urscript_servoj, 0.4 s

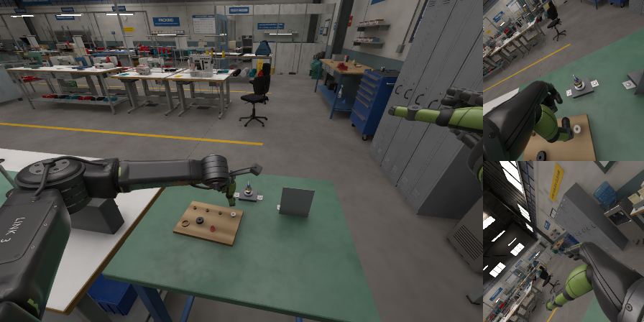R joints 80 54 -48 141 18 -91 150, 478 -187 447, 84 55 2, 54 -83 11, 96, tips 15 -12 123, 21 106 124, 4 106 125, -13 107 122, -28 104 102. L joints 90 41 -98 100 -129 68 -92, 577 169 73, 5 -13 -99, -96 -29 -1, 19, tips 17 -23 106, 17 -70 108, 6 -44 74, -10 -40 66, -22 -39 59. Torso joints 448. Base. Camera 110 22 538, 81 21 -54, 25 -97 0
servoj([1.3894, 0.9407, -0.8298, 2.4546, 0.3094, -1.5920, 2.6103]) # right
rq_move(0) # right
set_thumb([0.015, -0.012, 0.123]) # right
set_index([0.021, 0.106, 0.124]) # right
set_middle([0.004, 0.106, 0.125]) # right
set_ring([-0.013, 0.107, 0.122]) # right
set_little([-0.028, 0.104, 0.102]) # right
servoj([1.5789, 0.7239, -1.7165, 1.7414, -2.2442, 1.1922, -1.6110]) # left
rq_move(205) # left
set_thumb([0.017, -0.023, 0.106]) # left
set_index([0.017, -0.070, 0.108]) # left
set_middle([0.006, -0.044, 0.074]) # left
set_ring([-0.010, -0.040, 0.066]) # left
set_little([-0.022, -0.039, 0.059]) # left
set_torso([0.448])
set_base([0.000, 0.000, 0.0000])

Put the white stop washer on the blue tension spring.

servoj([1.3908, 0.9394, -0.8292, 2.4536, 0.3103, -1.5929, 2.6094]) # right
servoj([1.5684, 0.6712, -1.7838, 1.8166, -2.3223, 1.3809, -1.4981]) # left
rq_move(211) # left
set_thumb([0.017, -0.023, 0.107]) # left
set_index([0.017, -0.068, 0.107]) # left
set_ring([-0.010, -0.041, 0.065]) # left
set_little([-0.021, -0.039, 0.059]) # left
set_base([0.000, 0.000, -0.0001])
